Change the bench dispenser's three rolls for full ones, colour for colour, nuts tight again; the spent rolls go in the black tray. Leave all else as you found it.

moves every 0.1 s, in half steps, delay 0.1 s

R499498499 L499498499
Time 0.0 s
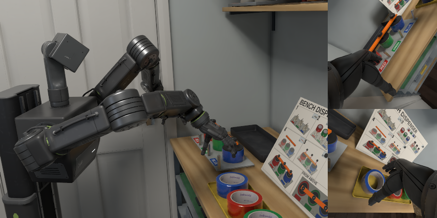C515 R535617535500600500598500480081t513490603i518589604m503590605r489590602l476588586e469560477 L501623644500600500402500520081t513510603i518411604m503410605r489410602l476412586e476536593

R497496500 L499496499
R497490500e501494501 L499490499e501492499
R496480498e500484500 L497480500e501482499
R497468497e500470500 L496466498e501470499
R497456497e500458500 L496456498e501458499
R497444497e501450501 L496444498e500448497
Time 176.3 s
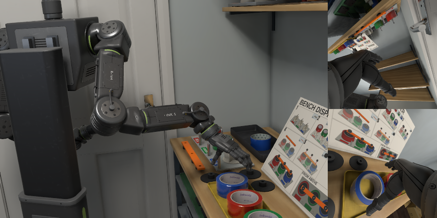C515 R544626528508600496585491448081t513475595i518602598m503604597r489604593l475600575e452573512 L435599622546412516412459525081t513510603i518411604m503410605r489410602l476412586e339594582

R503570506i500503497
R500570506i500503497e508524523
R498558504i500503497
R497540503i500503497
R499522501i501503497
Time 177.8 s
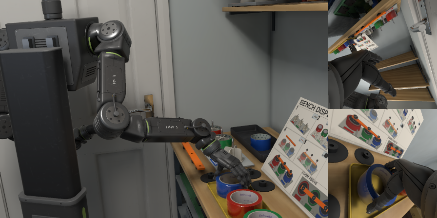C515 R545640529508600496585491448081t513479597i518596601m503596602r489591601l476587586e453578517 L435599622546412516412459525081t513510603i518411604m503410605r489410602l476412586e339594582

Rt500501500i499488505r500499500
hold
hold
Rt500499499
hold
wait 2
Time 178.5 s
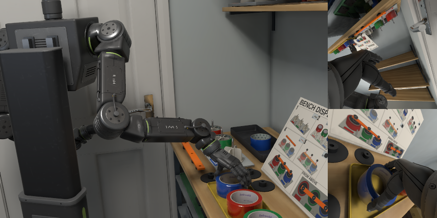C515 R545640529508600496585491448081t513480597i518596601m503596601r489591601l476587586e453578517 L435599622546412516412459525081t513510603i518411604m503410605r489410602l476412586e339594582

R497500503
hold
hold
Rt499500500r501495502
hold
hold
R497498503
R497496503
Rr501497501
hold
hold
R497496500
R499494501
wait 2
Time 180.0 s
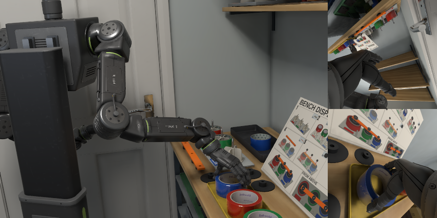C515 R545640529508600496585491448081t513479596i518595602m503595601r490589602l476587586e453578517 L435599622546412516413459525081t513510603i518411604m503410605r489410602l476412586e339594582

Rt499501501i500491503r500498501
hold
hold
R499480501
R499458501t499502501
R497422500t499503501i499491503m500499500r500497500
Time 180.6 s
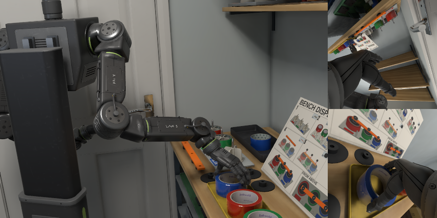C515 R545639529508600496585491448081t513479597i518593602m503595601r489589603l476587586e453577517 L435599622546412516413459525081t513510603i518411604m503410605r489410602l476412586e339594582

R498392504t499504502e501464466
R501376521500498500500t499505502i499490504e511462465
R505378541500494500500t499505502i499489504m500499501r501496501e524466470
R507402558499480501500
R510430570499466501500t499509503i499488503m500495502r501494501l500498501
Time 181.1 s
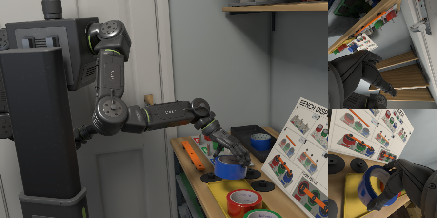C515 R545621531508600496585491449081t513481598i518591604m503595601r489589602l476587586e453572511 L435599622546412516412459525081t513510603i518411604m503410605r489410602l476412586e339594582

R514456580499454501500t500515505i500491502m500494502r500497501l500497502
R515472590500448500500t499517505i500492501m500494502
R516482597500446500500t499518504i500493500m500494502r501496501l500497502e535502503
R517488604500446500500t498517504i500494500m500493503r502494502e538512511
R517490607500446500500t498518503i500495499m500490502r502492502l500499501
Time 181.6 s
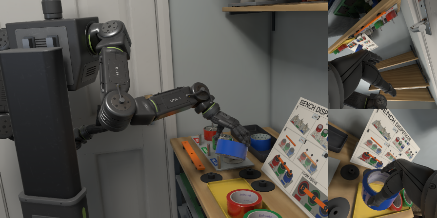C515 R548612545508600497596491473081t515488602i517574607m503592603r488594601l476584588e460568509 L435599622546412516412459525081t513510603i518411604m503410605r489410602l476412586e339594582

R518492611501446499500t496519503i500495500m500487503l500499501
R517492610503446500500t499522503i500495500m500488501l500502499
R518494611503446500500t499489499i501517498m500503499r500500499l500504498
R518494605501448501500m500506499
R514496580500462500500
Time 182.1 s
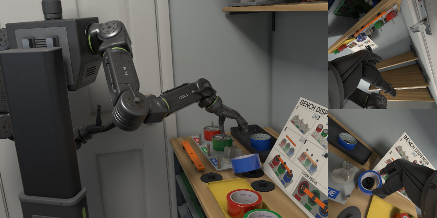C515 R552610566509600500599491508055t513508606i517570607m503581606r490586603l476584588e470569511 L435600622546413516413459525081t513510603i518411604m503410605r489410602l476412586e339594582

R506496548
hold
hold
hold
hold
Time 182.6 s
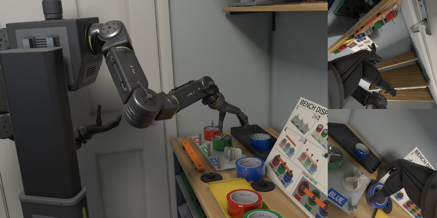C515 R554610576508600502597491525081t512492604i518586605m503587605r490587602l476586587e477568513 L435600622546413516413459525081t513510603i518411604m503410605r489410602l476412586e339594582

R505504490500490500500t500498500i500502500m500502500r500502500l500501499
R514512479500480500500t500493497i500508497m500508498r500508498l500506496e498484486
R523520463500466500500t501488494i500513493m500513494r500513494l500511492e495480483
R530524450500456500500t499486492i500514491m500515491r500514492l500512491e495480483
R535526443500450500500m500510493e502478485
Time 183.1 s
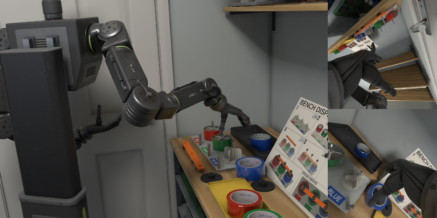C515 R555612574508600502594492532081t512485601i518592603m503594603r490594600l477590584e477566511 L435600622546413516413459525081t513510603i518411604m503410605r489410602l476412586e339594582

R538528441500448500500l499505496e512476486
R538528444501448499500t499498498l499503497e520476492
R536528448501452499500t501499499e524484500
R529534457501462499500e519502509
R523540468500472497500e515514516
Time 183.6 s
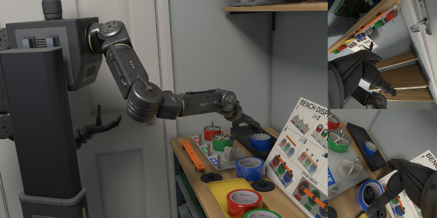C515 R562617563506600505578492562081t511476595i518603595m503604596r490604594l476599577e479562509 L435599622546413516413459525081t513510603i518411604m503410605r489410602l476412586e339594582

R512540481
R505536490
R500524497
R499514499500498500500
hold
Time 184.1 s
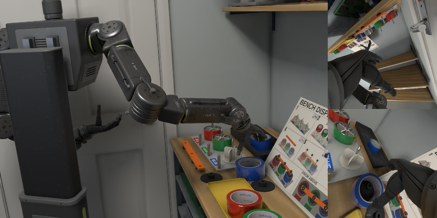C515 R565624559506600506570491571081t512475595i518603595m503604596r490604594l476599577e481565511 L435600622546413516413459525081t513510603i518411604m503410605r489410602l476412586e339594582

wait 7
R497500500
hold
hold
hold
R499498501
hold
hold
hold
hold
R497510500500492500500t501501500i500498501m500499501r500499501l501500500
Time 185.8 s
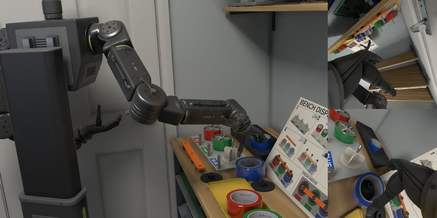C515 R565625559506600506570491571081t512475595i518603595m503604596r490604594l476599577e481565512 L435600622546412516413459525081t513510603i518411604m503410605r489410602l476412586e339594582

R496524498500482500500t501505503i499497502l501500500
R496536498500474500500t500501501i500498501l500500499
R496544498501470499500t500507503i500497501m500498500
R496552498501476499500t500499499i500501500m500499501
R496558498i500501500
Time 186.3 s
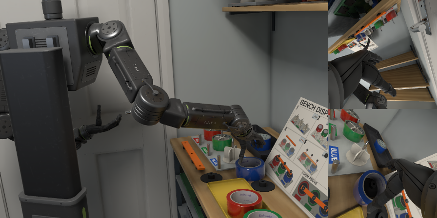C515 R565631558505600507560491579081t513480598i518600597m503602597r490603595l477598578e483567514 L435599622546413516413459525081t513510603i518411604m503410605r489410602l476412586e339594582

R496554501
R497542503
R499526501
hold
hold
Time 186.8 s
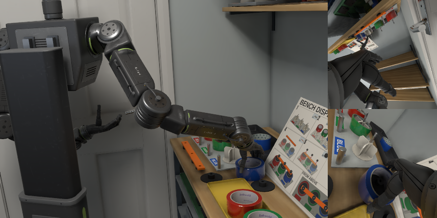C515 R564640558505600508556491582081t513478596i518602597m503602598r490603595l477597578e484571519 L435600622546413516413459525081t513510603i518411604m503410605r489410602l476412586e339594582

Rt500502501i500497502m500497502r500497502l500497502
Rt500508505i500491505m500491505r500491506l500492506
Rt500512507i500488507m500488507r500488507l500489508
Ri500489506m500488505r500487505
R497500500t500504502i500499500m500500499r500497501l499502499
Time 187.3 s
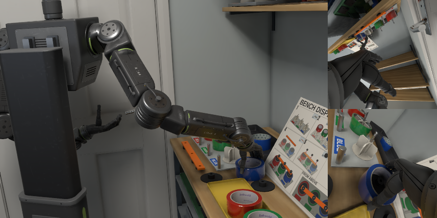C515 R565640558505600508556491582081t512481599i518596601m503596603r490593600l477587586e484571519 L435599622546412516412459525081t513510603i518411604m503410605r489410602l476412586e339594582

Rt501513503i499494501m500499498r500499500
Rt501524505i499489502m500496499
Rt501525505i499487504m500493501r500497501
Rt499521504i500482506m500487503r501495502l500499501
Rt498522504i500481506r501494502l500497502
hold
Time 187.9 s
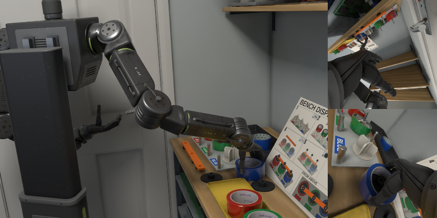C515 R564640558505600508556491582081t514486601i518596600m503596602r489593600l476589585e484571519 L435599622546412516412459525081t513510603i518411604m503410605r489410602l476412586e339594582

hold
R499482501
R499460501
R499420501
R497390503
R494366517t497523503r501494502e490458460
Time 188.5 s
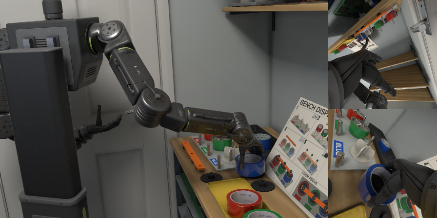C515 R565634558505600508557491582081t514486601i518596600m503596602r489593600l476587586e484569517 L435600622546413516413459525081t513510603i518411604m503410605r489410602l476412586e339594582

R489364535499502501500e485482478
R485386555499516501500e482502492
R480418570499532501500t497521503r501493502
R475450588500546500500
R472468605501550499500
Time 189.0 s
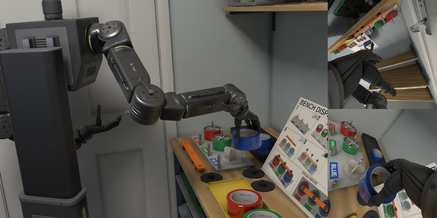C515 R562612566505600506564492577081t514487602i518596600m503597602r489593600l476587586e481565512 L435599622546412516412459525081t513510603i518411604m503410605r489410602l476412586e339594582

R467480615501552499500t496520503m501487503
R470488615503550497500
R475496599503542497500
R481506577503532497500
R487514548501520499500
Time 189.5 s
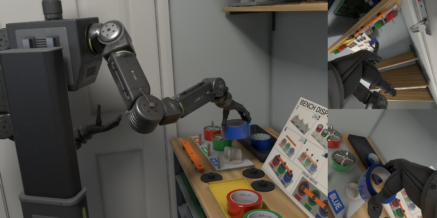C515 R557610586507600505584492553081t513487602i518596600m503597602r489593600l476587586e479576520 L435600622546413516413459525081t513510603i518411604m503410605r489410602l476412586e339594582

R492520524
R494516508t495519503r502492502
R497510503
hold
hold
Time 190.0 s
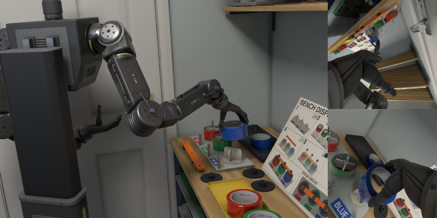C515 R556613590508600505588491547081t512486601i518596600m504596602r490593600l476587586e478580526 L435600622546413516413459525081t513510603i518411604m503410605r489410602l476412586e339594582

hold
hold
R496520498t498519503m500488502
R493542495
R493560495
R494562497
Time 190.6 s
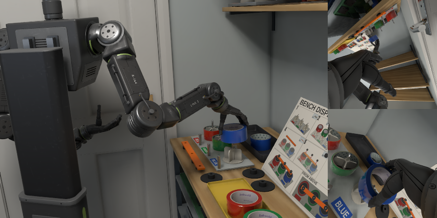C515 R556617590508600505587491548081t512486601i518596600m504596602r490593600l476587586e477581526 L435600622546413516413459525081t513510603i518411604m503410605r489410602l476412586e339594582

R496556498t498518503i499481505r501491503
R497548500
R500542500
R499542501
R497546500t498518503r501490503
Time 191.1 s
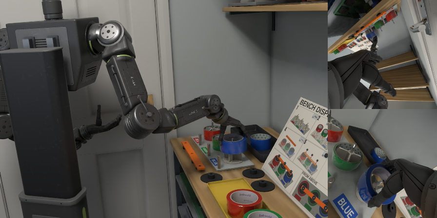C515 R556627590508600505587491548081t513486601i518595600m504596603r490592601l476587586e475583528 L435599622546413516413459525081t513510603i518411604m503410605r489410602l476412586e339594582

R500552500
R499546501
R499536501
R497522500
hold
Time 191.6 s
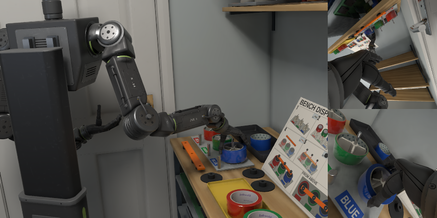C515 R556636589508600505588491548081t514485601i518595601m503595603r490592602l476587586e474585531 L435600622546413516413459525081t513510603i518411604m503410605r489410602l476412586e339594582

hold
Rt496518503m500489502r501489503
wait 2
Rt498509502i499491503m500494501r501495502
R499500501t501500500i501500500m501500500r501500500
Rt500499499i500501499m500501499r500501499l500501500
R499498501t500498499i500501499m500501499r500501499l500502499
R499496501t500498499i500501499m500502499r500502499l500503498
Rt500498498i500502498m500503498r500503498
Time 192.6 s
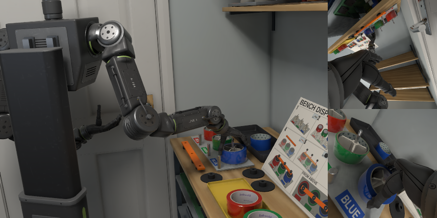C515 R556637590507600504587491548081t514483600i518598599m503598601r489594601l476588586e474585531 L435600622546413516413459525081t513510603i518411604m503410605r489410602l476412586e339594582

R497494500t503492495i500506496m500506496r500509493l500510492
R497490500t499493495i500505497m500504496
R497472500t498496497i500502499
R497446500r500502499
R499414501l499503497
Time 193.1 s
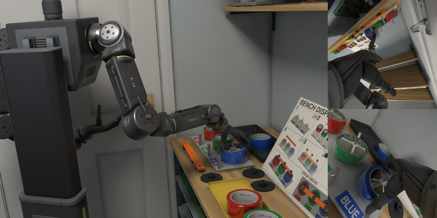C515 R556635589508600505588491548081t513476595i518602596m504603597r489603594l477597579e474585531 L435600622546413516413459525081t513510603i518411604m503410605r489410602l476412586e339594582

R498390507t500502502i500498502m500497502r500498502l500497502
R495388529499496501500t500505503i500496503m500495503r500495504l500496504
R488402558497490503500i500495503m500495503r500494504
R483438591494480505500t500504502i500494504m500496503r500494504
R480474614494472508500m500496503r500496502
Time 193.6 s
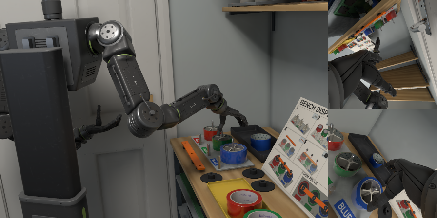C515 R555616594507600504586492550081t513481598i518598599m504598600r489598598l477593582e478582528 L435599622546412516412459525081t513510603i518411604m503410605r489410602l476412586e339594582

R478500624493468510500t500502501
R478514618494470508500t500502501
R480518603495474507500t500501500i500497501
R482518584497480506500t500509503i499493502m500496501
R486518556498486504500t500501500i500499500m500499500
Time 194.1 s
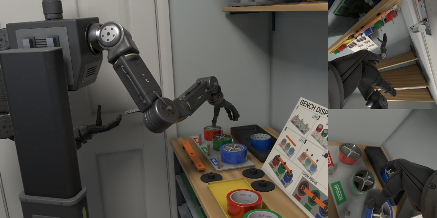C515 R552617615501600500576499565081t513484600i518593602m504595603r489595599l477593582e490582538 L435600622546413516413459525081t513510603i518411604m503410605r489410602l476412586e339594582

R492518532t500499501i500502499m500501500
R495514513
Rt500498500
hold
R497500500
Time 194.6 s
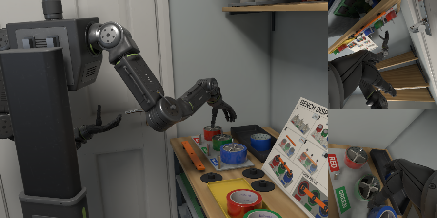C515 R550620621500600500573500568081t513484601i518594601m504595603r489595599l477593582e492583543 L435600622546413516413459525081t513510603i518411604m503410605r489410602l476412586e339594582

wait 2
R497518500
R497538500
R497558500
R494568500
R494566500
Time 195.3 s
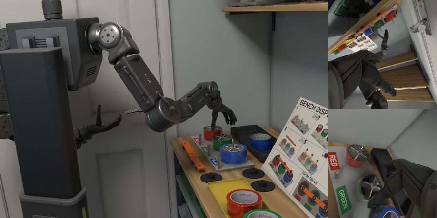C515 R550624621500600500573500568081t513484601i518594601m504595603r489595599l477593582e491584544 L435600622546413516413459525081t513510603i518411604m503410605r489410602l476412586e339594582

R496560498
R497546500
R497532500
R497518500
hold
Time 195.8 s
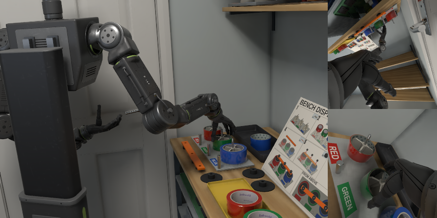C515 R550635621500600500573500568081t513484601i518594601m504595603r489595599l477593582e489586545 L435600622546413516413459525081t513510603i518411604m503410605r489410602l476412586e339594582

hold
Rt500504502i500498501m500497502r500497502l500495504
Rt500509504i500493504m500491503r500492503l500491506
Rt500513503i500490504m500487502r500488503l500490506
Ri500489503m500489501r500489501l500493504
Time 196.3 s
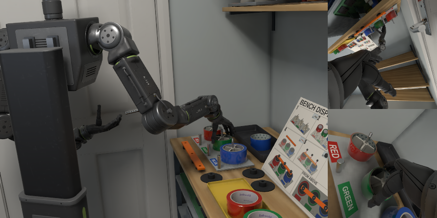C515 R550636621500600500573500568081t513487602i518592603m504592604r489593601l477589585e488586546 L435600622546413516413459525081t513510603i518411604m503410605r489410602l476412586e339594582

Rt500502501i499500500m500501500r500497500l500499500
Rt500509502i500499500m500501500l500502499
Rt500517504i500497501m500499501
Ri500493502
Rt500520502i499488503m500490500r500498500l500499500
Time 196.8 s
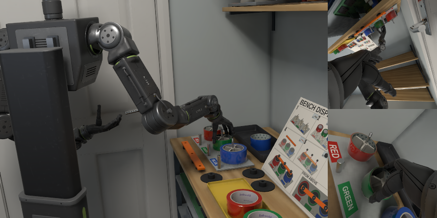C515 R550636621500600500573500568081t513494604i518588604m503587605r489585602l477584588e488586546 L435600622546413516413459525081t513510603i518411604m503410605r489410602l476412586e339594582

Ri499487503r500494500l500496502
hold
Rr500497501
Rt500520502r501497501
hold
Ri499490502r501498500
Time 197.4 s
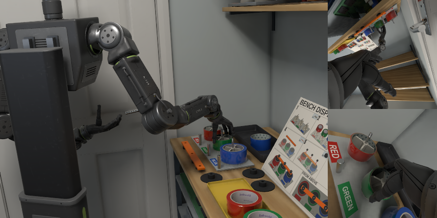C515 R550636621500600500573500568079t513495604i518586605m503586605r489583602l477580590e488586546 L435600622546413516413459525081t513510603i518411604m503410605r489410602l476412586e339594582

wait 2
R499478499
R499458499
R499436501
R497424500t498519502r500497501
R497412500
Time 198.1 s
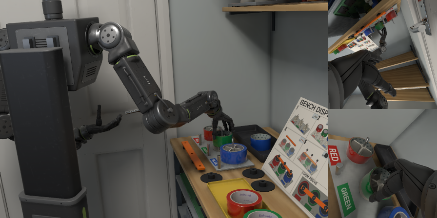C515 R550631621500600500573500568079t513495604i518586605m503586605r489583602l477580590e489585545 L435600622546413516413459525081t513510603i518411604m503410605r489410602l476412586e339594582

R500400500
R510382502
R525376507500502500500m501491501r501499500e567450493
R560400515500512500500e579448515
R595442527500522500500e580454546
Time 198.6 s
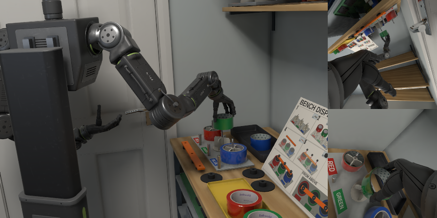C515 R552611622500600500573500568079t512495604i518586605m503586605r489583602l477580590e495581543 L435600622546412516413459525081t513510603i518411604m503410605r489410602l476412586e339594582

R621484540500532500500
R631512556500534500500
R624526576500536497500
R612538590500536497500
R595560592500532497500t501519502r500498500
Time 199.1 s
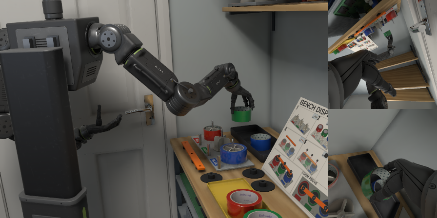C515 R575609631499600500585501552079t512495604i518586605m503586605r490583602l477580590e509574557 L435600622546413516413459525081t513510603i518411604m503410605r489410602l476412586e339594582

R576582582500526497500
R547602560
R523612536
R506604516
R498590504
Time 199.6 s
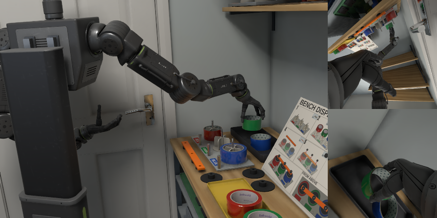C515 R587626644498600500592501540079t513495604i518586605m503586605r489583602l477580590e512571582 L435600623546413516413459525081t513510603i518411604m503410605r489410602l476412586e339594582

R493568501
R493548501500500497500
R494530500
hold
hold
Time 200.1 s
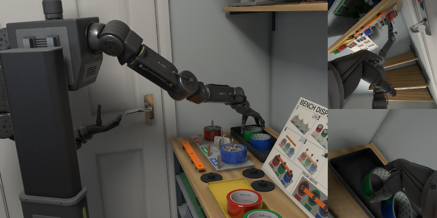C515 R587638644500600500592500540079t513495604i518586605m503586605r489583602l477580590e510570590 L435600622546413516413459525081t513510603i518411604m503410605r489410602l476412586e339594582

hold
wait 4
R497496497i500491502r500497501
hold
hold
hold
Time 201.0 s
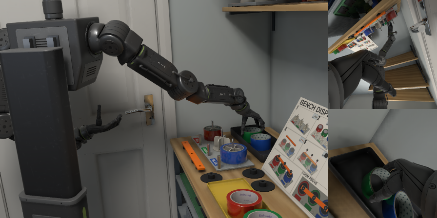C515 R587638644500600500592500540079t513495604i518586605m503586605r489583602l477580590e510570590 L435600622546413516413459525081t513510603i518411604m503410605r489410602l476412586e339594582

Rt499519502i499491502r500499500
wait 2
Rt500509501i500495501m500495500r500499500
R496494498t501500500i500499500m500499500
Rt500499500i500501500m500501500r500501500l500501500
R499492499t500499500i500502500m500502500r500502500l500502499
R499492499t500499500i500502500m500503500r500503500l500503499
Rt500499500i500502500m500503500r500503500l500503498
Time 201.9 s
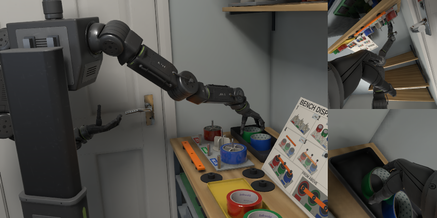C515 R587638644500600500592500540081t513492604i518588604m503587605r489584602l477580590e510570590 L435600622546413516413459525081t513510603i518411604m503410605r489410602l476412586e339594582

Rt500492497i500506497m500508497r500509498l499510494
R496490498t500497499i500501499m500501499r500504500l500506497
R496466498t500494497i500506497m500505497r500507497l500509494
R496436496t500492495i500511493m500509494r501510494l500509493
R492408477500502500500t499489493i500516490m500512492r501512492l500509493
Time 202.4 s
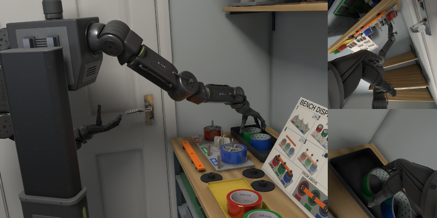C515 R587636644500600500592500540081t513487602i518589604m503592604r489591601l476590584e510571589 L435600623546413516413459525081t513510603i518411604m503410605r489410602l476412586e339594582

R484396450500506500500i500510492m500508494r500510494
R474412413501514499500t500495497i500505496r500505497
R464440381500522497500l499503497
R456466358500526497500
R454484347499528499500
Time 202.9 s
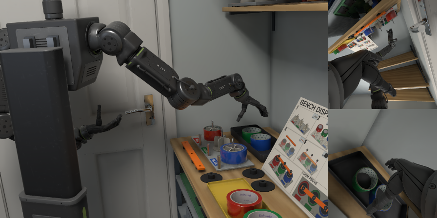C515 R585621634501600500594499535081t513476595i518603595m503603596r489604594l476598578e510575571 L435600622546412516413459525081t513510603i518411604m503410605r489410602l476412586e339594582

R454492344499528499500
R456498342499528499500
R456498342499528499500
R456500340499526499500
R457500338497526500500
